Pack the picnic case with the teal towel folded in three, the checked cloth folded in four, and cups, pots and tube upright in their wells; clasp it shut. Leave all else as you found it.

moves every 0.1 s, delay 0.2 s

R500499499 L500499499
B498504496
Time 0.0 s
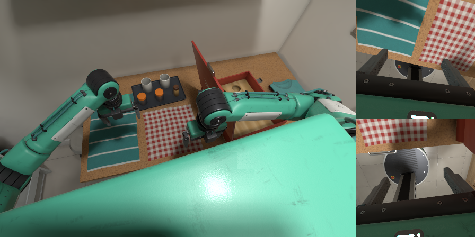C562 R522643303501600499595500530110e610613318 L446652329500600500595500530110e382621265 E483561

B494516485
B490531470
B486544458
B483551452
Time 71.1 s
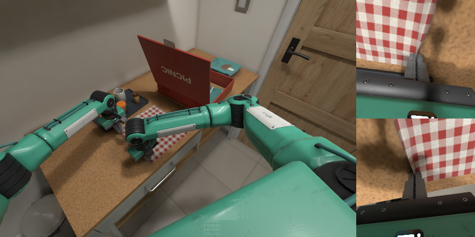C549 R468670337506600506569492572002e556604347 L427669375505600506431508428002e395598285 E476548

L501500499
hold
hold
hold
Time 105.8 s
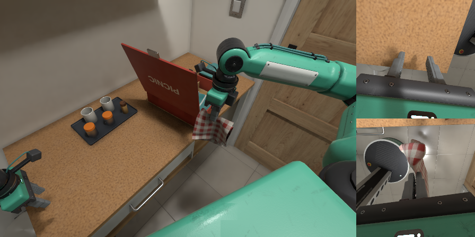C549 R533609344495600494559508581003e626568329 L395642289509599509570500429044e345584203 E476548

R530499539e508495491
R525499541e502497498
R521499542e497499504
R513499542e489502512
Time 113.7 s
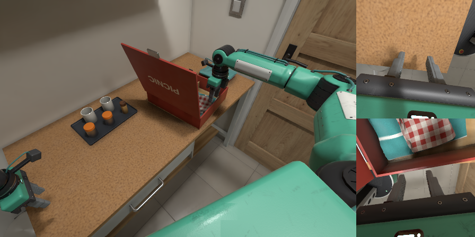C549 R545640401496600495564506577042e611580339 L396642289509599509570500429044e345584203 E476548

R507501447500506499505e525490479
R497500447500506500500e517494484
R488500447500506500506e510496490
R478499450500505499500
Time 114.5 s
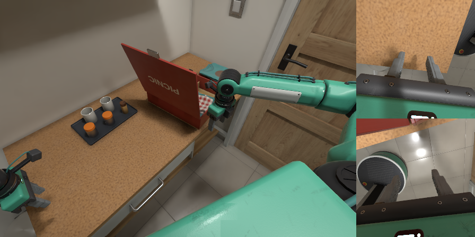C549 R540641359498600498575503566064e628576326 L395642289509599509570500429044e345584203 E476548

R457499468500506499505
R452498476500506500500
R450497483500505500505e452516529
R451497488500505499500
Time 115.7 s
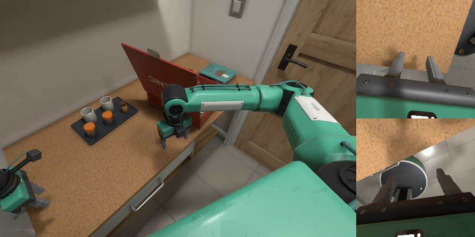C549 R498639338500600500585500552083e590591347 L396642289509599509570500429044e346584203 E476548

hold
R501498500 L501498499
R501493500e499493501 L501493499e500494502
R501486499e499485501 L501486499e500487502
R501480499e499481500 L501479499e500482502
R501475499e499479501 L501474499e500480502
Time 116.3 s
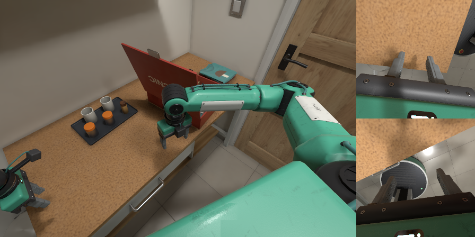C549 R498639339500600500585500552083e590590347 L396642289509599508570500429044e345583203 E476548

R501476499e498480501 L501476499e500481502
R501480499e499482500 L500480500e500483502
R501482499e499482500 L500481500e501483502
R501481500e499481500 L501481500e501482502
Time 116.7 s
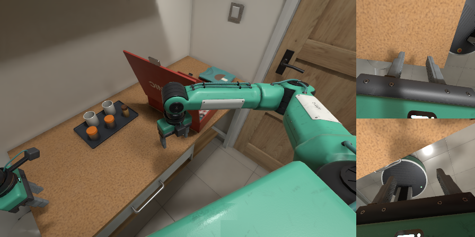C549 R498637339500600500585500552083e590589347 L396640289509599509570500429044e345583203 E476548

R501478500e498479500 L501478499e500480502
R501479499e498480500 L501479499e500480501
R501480499e498480500 L501479499e500480502
R501481499e499481500 L501480499e500481502
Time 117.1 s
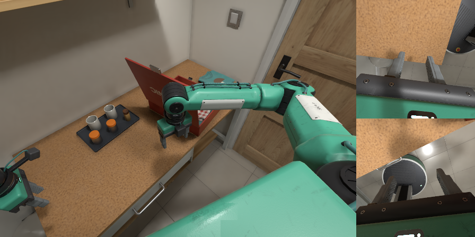C549 R498637339500600500585500552083e590590347 L396640289509599509570500429044e345583203 E476548

R501481499e499482500 L501481499e500482502
R501480499e498482500 L501481499e500483502
R501481499e498482500 L501481500e501483502
R501481499e498481500 L501481499e501482502
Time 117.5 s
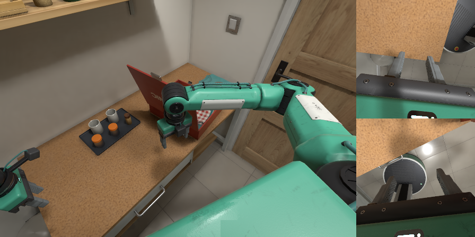C549 R498637339500600500585500552083e590590347 L396640289509599508570500429044e345583203 E476548

R501484499e499481500 L501483499e501482501
R501489499e499486500 L501489499e501487501
hold
hold
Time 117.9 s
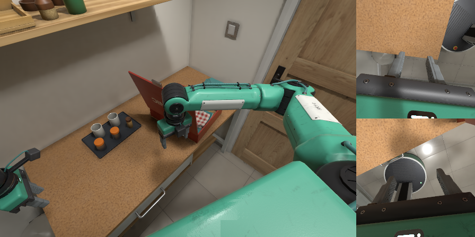C549 R498638338500600500585500552083e590590347 L396641289509599509570500429044e345583203 E476548

hold
hold
L501498499
Re498494502
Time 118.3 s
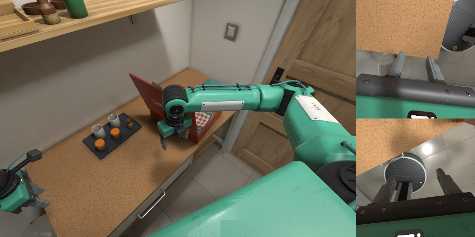C549 R498639338500600500585500552083e591590347 L396642289509599509570500429044e346584203 E476548

Re498481506
R500499500e498471509
Re497467509
Re496464509
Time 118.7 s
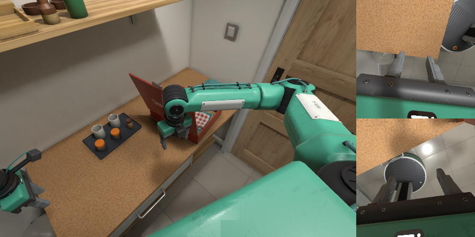C549 R498639338500600500585500552083e590587348 L396642289509599509570500429044e345584203 E476548

Re495464508
Re494467506
Re492467505
R501499499500499500500e490465505
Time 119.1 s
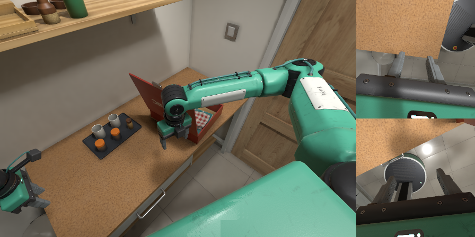C549 R498639339500600500586500552083e589572352 L396642289509599508570500429044e345584203 E476548

Re489464504 Le500502502
Re488463503
Re487462502
Re485463501
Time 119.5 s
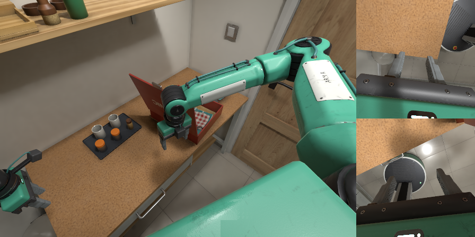C549 R498640338500600500585500553083e586558354 L396642289509599509570500429044e345584203 E476548

Re482464499
Re483471498
hold
hold
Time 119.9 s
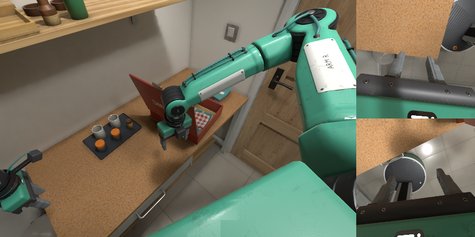C549 R498640338500600500585500552083e580543354 L396643289509599509570500429044e345584203 E476548

hold
B500500501
B502499508
B506499520
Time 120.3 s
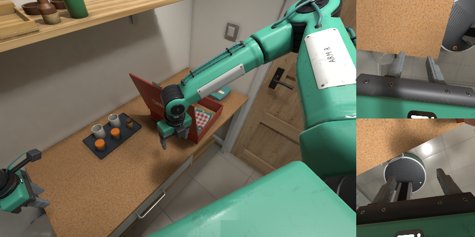C549 R498639338500600500585500552083e578538353 L396642289509599509570500429044e346584203 E476548

B510498535
R500500500 B513497549
B516496559
B518496568
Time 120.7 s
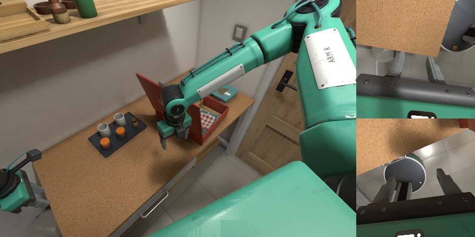C549 R498639339500600500585500552083e577538354 L395642289509599509570500429044e345584203 E476548

B519496573
B520497576
B520497574
B519496570
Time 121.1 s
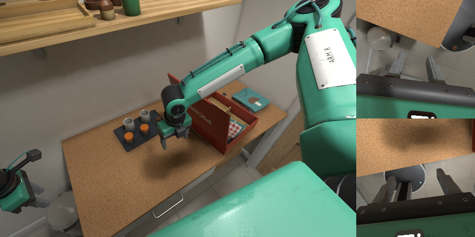C549 R498639338500600500585500552083e578538353 L396642289509599508570500429044e345584202 E476548

B516496561
B513497550
B510498538
B506499524
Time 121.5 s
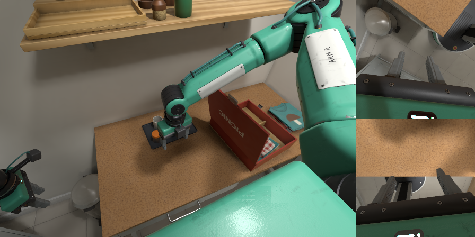C549 R498639338500600500585500552083e579538353 L396642289509599509570500429044e346584202 E476548

hold
hold
hold
hold
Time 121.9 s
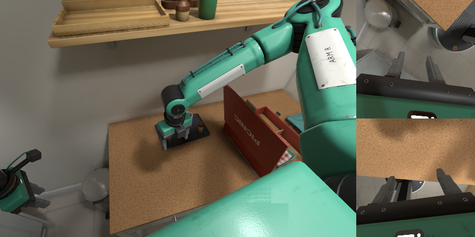C549 R498639338500600500585500552083e579538353 L396642288509599509570500429044e346583202 E476548

hold
hold
hold
hold
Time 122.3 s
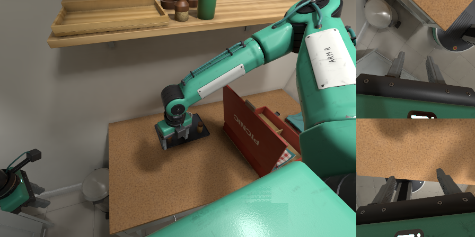C549 R498639338500600500585500552083e578538353 L396642289509599509570500429044e345584203 E476548

R500505510e502509502
R499511522500501500500e505522503
R498517533500502500500e502524504
R497520539500503500500
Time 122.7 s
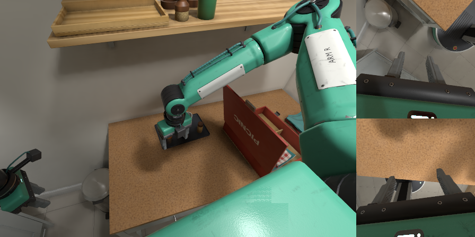C549 R498640340500600500585500552083e578540354 L396642289509599509570500429044e346584203 E476548

R496521544500503500500
R495523545501503500500
R495523547501503501500e487517504
R495523547501502501500e484516504
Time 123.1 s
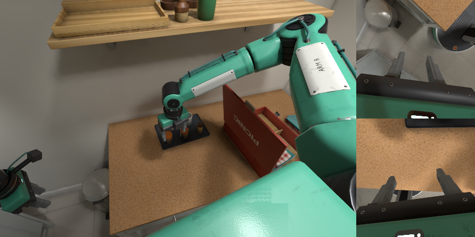C549 R496649356500600499587500549083e578549355 L396643289509599509570500429044e345584203 E476548

R496523547501502500500
R495523546501503500500
R495523546500503500500
R496523547501503501500e474525503
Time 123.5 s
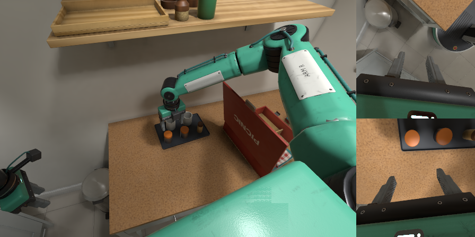C549 R494658376500600500589500546083e572555357 L396642289509599509570500429044e346584203 E476548

R496523548501503501500e473527501
R495524546501503500500e468529499
R495524542e465531497
R496522535501502500500
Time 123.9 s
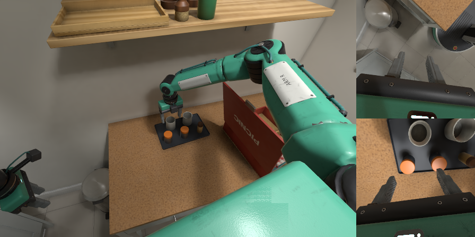C549 R492669396500600499591500542083e563566357 L396642289509599509570500429044e346584202 E476548

R498523521
R500522508
R501513501
R501504499
